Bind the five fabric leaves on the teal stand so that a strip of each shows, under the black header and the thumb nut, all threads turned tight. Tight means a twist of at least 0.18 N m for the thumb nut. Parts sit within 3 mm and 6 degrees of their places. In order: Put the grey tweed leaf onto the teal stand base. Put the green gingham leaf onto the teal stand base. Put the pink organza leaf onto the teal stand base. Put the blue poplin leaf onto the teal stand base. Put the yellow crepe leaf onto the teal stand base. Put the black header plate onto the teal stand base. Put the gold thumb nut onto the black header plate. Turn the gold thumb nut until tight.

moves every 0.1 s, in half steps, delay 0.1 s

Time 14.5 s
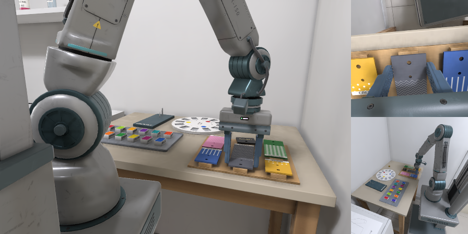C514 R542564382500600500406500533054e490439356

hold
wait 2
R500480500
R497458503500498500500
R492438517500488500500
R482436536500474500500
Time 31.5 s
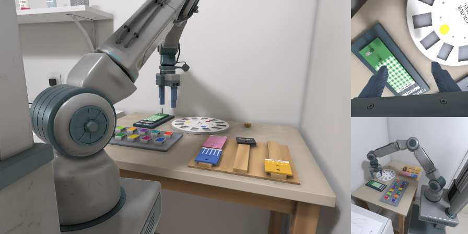C514 R495549486499600499551500414072e502465406

R551502391500600500500e482438420
R550502393499600499500e471442423
R550500393499600499500e466446429
R548500391500602500500e462452433
R548500391500602500500e460458437
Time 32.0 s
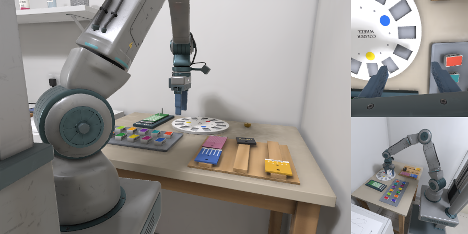C514 R509549458500600500463499407072e498449385

R550500393500600500500e459466444
R550502393499600499500e461470449
R550502393499600499500
R548504394500600500500
R544514401501598499500
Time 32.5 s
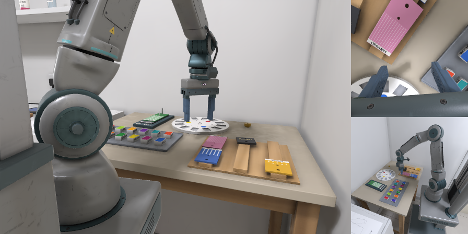C514 R522550430500600500404500473072e487440370

R540524411499590499500
R530526434499568499500
R519520460500546500500
R508510483500522500500
hold
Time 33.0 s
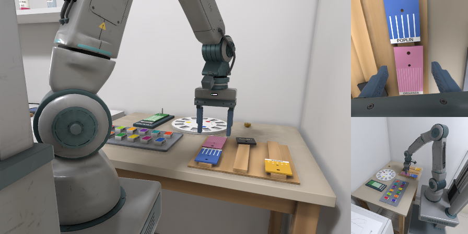C514 R530555413500600501406500534072e484438365

R500500500
hold
R500502500
R499512499
R499524499
R497532500
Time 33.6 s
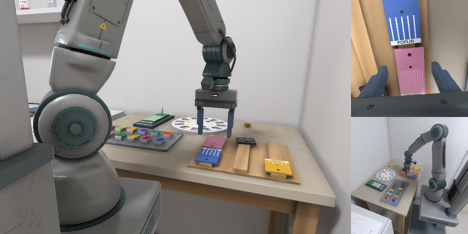C514 R530556413500600500407500536072e485438365

R499534501500502500494e526510508
R500526500
R501518499500500500500
hold
hold
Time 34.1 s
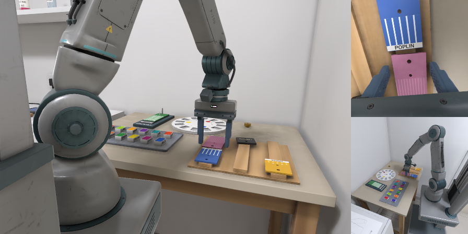C514 R530563413500600500407500537066e490440367

hold
R500500500500500500479
hold
hold
hold
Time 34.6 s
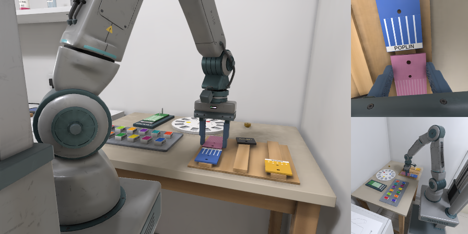C514 R530564413500600500407500536054e490440367

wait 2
R500482500
R499460501500498500500
R493440513500488500500
R485434527500474500500
R473452554499446501500
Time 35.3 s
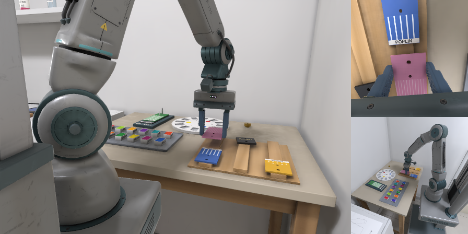C514 R529555414500600500405500531054e486439365

R461478579499422504500
R456496596499406504500e532516530
R453500602502402504500e539520534
R450500602503400506500e542524540
R449500603503398506500e544528547
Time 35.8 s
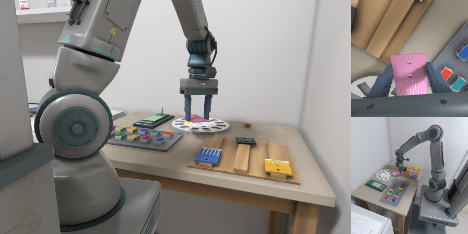C514 R518550436497600499410497457054e488440370

R452500603503398506500e545534551
R452500603503400506500e544540556
R450502602504400504500e544546561
R450502602506398506500
R450500602506398506500
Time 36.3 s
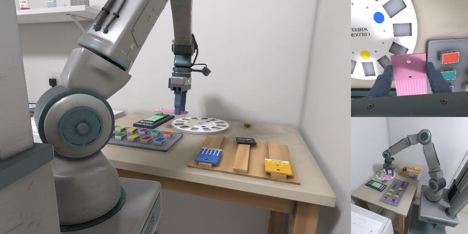C514 R505550463495600498480497402054e499450384

R452500603506400506500
R449502603507400507500e526570577
R450504602507400507500e520578580
R453508596507404507500e508580582
R457512589507412507500
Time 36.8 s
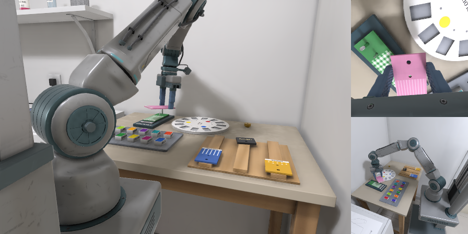C514 R491550489491600497565504424054e506467404

R466512567506434506500
R478510543506458503500
R491504519504480501500
hold
hold
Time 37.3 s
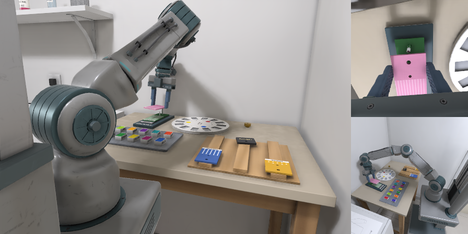C514 R485553502489599497591509459054e504480418

hold
R503502508499500499500
R507502515
R506504517
R505504513
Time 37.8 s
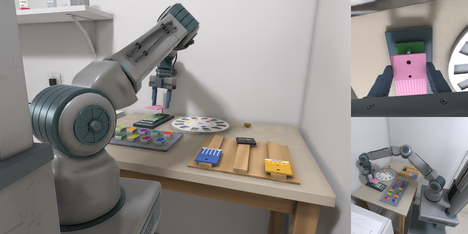C514 R486553504489599496591508459054e503481419

R502504507
R501506501
R501510499
R503512500
R501516501
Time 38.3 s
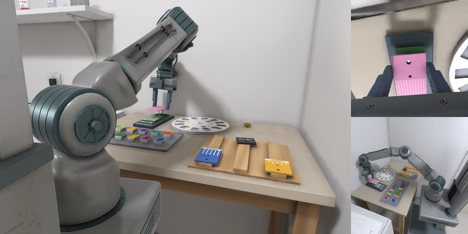C514 R486555505489599496591508459054e503483421

R500518500
R500522500503500494500
R500522500505500489500
R500520500505500486500
R500516500504500487500e496494499
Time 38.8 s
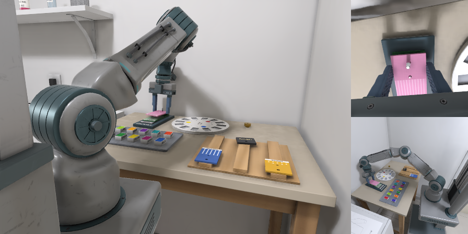C514 R486560505494600498591504459054e502483421

R500510500
hold
R500502500
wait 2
R499500499500500500518
hold
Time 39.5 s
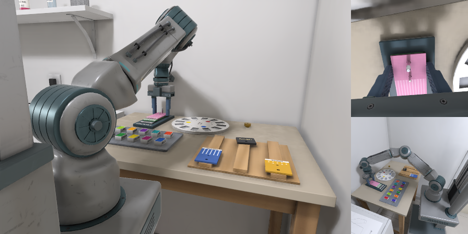C514 R486562505499600500591501459054e502483421

R500500500
hold
hold
hold
R500482500
R501462499
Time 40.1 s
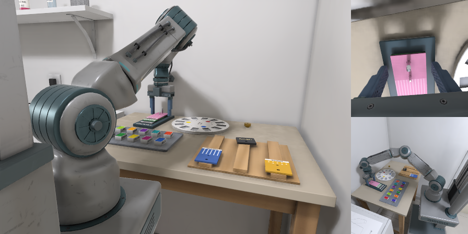C514 R486562505499600500591501459072e502483421

R504442487500508500500
R509436470500522500500
R517450442500542500500
R525476416500560500500e515432426
R532494400499572499500e514430416
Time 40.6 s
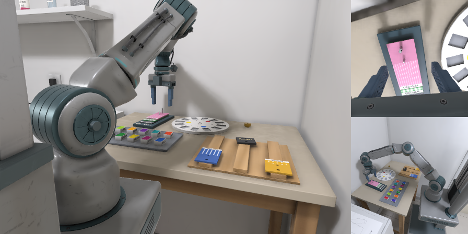C514 R488550499499600500584501445072e501473414

R533500393500576500500
R533500390500578500500
R533500390499580501500
R531500392499580501500
R531500392499578499500e466446423
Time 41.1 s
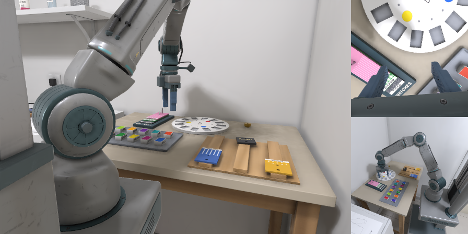C514 R497549471499600500530501405072e501454391

R533500390499578499500
R534502392500578500500
R531500392500578500500
R531500392500578500500
R531500392499578501500
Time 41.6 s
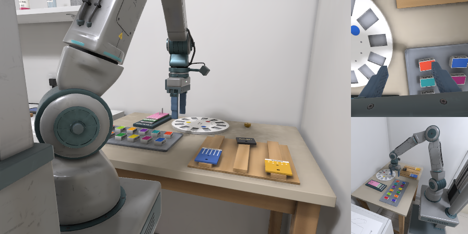C514 R506549443500600500460500408072e489441372

R533500390499578501500
R533500393499578499500
R531502392499578499500
R531504392500578500500
R531506392500580500500
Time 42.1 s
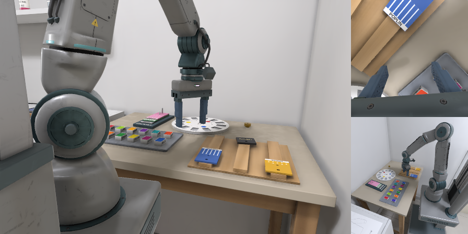C514 R515550415500600500410500457072e474435360

R530514399500582500500
R526524412497580500500
R520524436497562500500
R512518462499540499500
R505508483500518500500
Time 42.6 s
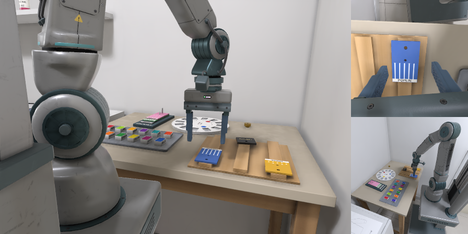C514 R522554391500600500403500525072e470434356

R503504494500506500500
hold
R499500501
hold
hold
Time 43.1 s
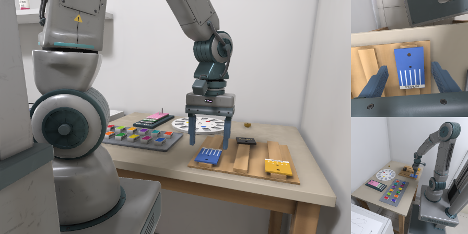C514 R523555389500600500406500533072e470434355

R499512499
R499526499
R499534499
R500534500500500500494
R500526500e528506499
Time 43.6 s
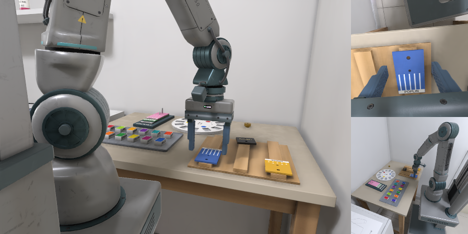C514 R522560389500600500406500533072e474435356

R500516500
R501506499
R500502500
hold
R500500500500500500479
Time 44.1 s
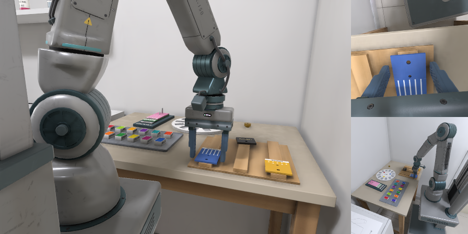C514 R523563389500600500406500533066e479436356

hold
hold
hold
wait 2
R499480499
R499458501500498500500
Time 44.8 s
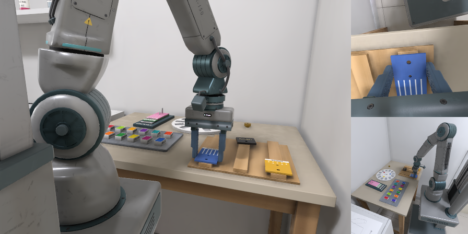C514 R523564389500600500406500533054e479436356

R495438517500488500500
R490434537499472501500
R479454566499450501500
R470480593500430503500
R467496610500418506500
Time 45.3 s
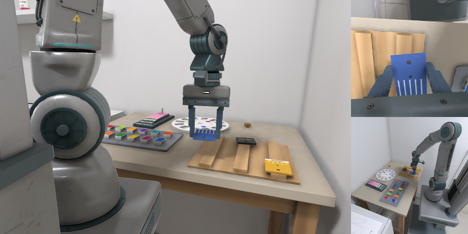C514 R520550396500600500401500514054e468434356

R466500614502414504500
R465502615502414504500
R465502615502414504500e566520538
R465500615503414506500e570524542
R465500613504414504500e568530548
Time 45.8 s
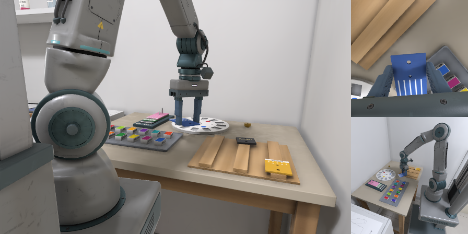C514 R511550422497600498415496448054e481437364

R463500614504414504500
R465502615504414504500
R465500615504414504500
R463500614504414504500e557556574
R463500614506414506500
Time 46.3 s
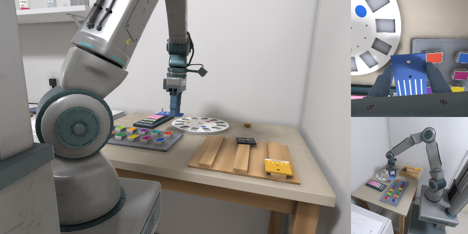C514 R501550455494600498485497401054e497447380

R465502613506414506500
R465502613506414506500
R463502614506412506500
R464506610507412507500e511586590
R468512600509418505500e502586585
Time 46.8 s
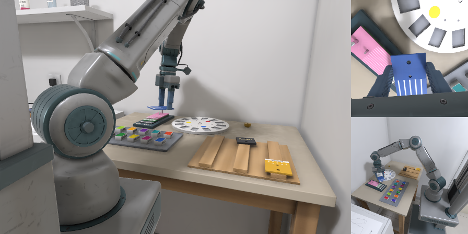C514 R491550485491600497560503420054e506466403

R476514574507436504500
R486512547506458503500
R492504523501480501500
R499500507500494500500
hold
